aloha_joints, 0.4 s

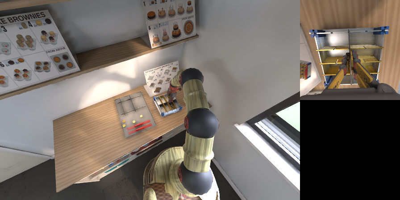R joints 8 45 34 66 0 35 -114, 688 -90 879, 0 0 -100, -96 -28 0, 2. Torso joints 386. Base. Camera 53 184 1866, 56 -5 -83, -9 -100 0
[0.139, 0.792, 0.589, 1.147, 0.005, 0.611, -1.992, 0.02, 0.386, 0.000, 0.000, 0.000]

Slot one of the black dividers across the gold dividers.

[0.138, 0.794, 0.589, 1.146, 0.005, 0.611, -1.993, 0.10, 0.386, 0.000, 0.000, 0.000]
